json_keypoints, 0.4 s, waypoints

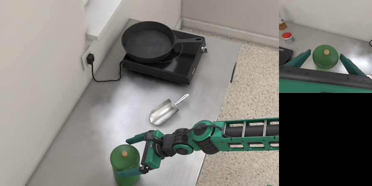R 889 31 138, 75 11 -65, 15 -99 0, 128. Camera 538 654 1377, 26 -58 -77, -93 -37 -4
{"arm": {"points": [798.7, 18.1, 216.1, 877.6, 104.4, 137.4, 899.4, -42.0, 138.0]}}

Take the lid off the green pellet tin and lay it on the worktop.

{"arm": {"points": [797.9, 19.1, 216.4, 879.6, 90.8, 138.2, 896.2, -27.0, 137.9]}}
